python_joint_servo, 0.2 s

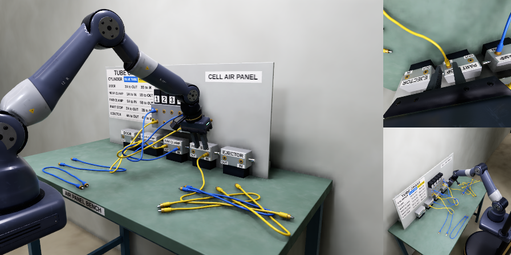R joints 14 52 67 10 40 -22, 681 -127 112, 39 2 -92, -4 100 0, 28. Torso joints 548. Base. Camera -146 -756 390, 76 62 -20, 63 -77 -1
arm.servo_j([0.240, 0.900, 1.161, 0.171, 0.701, -0.389])
arm.gripper.move(0.028)
torso.move(0.548)
base.move(0.000, 0.000, 0.000)

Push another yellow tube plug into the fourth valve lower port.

arm.servo_j([0.243, 0.875, 1.175, 0.170, 0.715, -0.389])
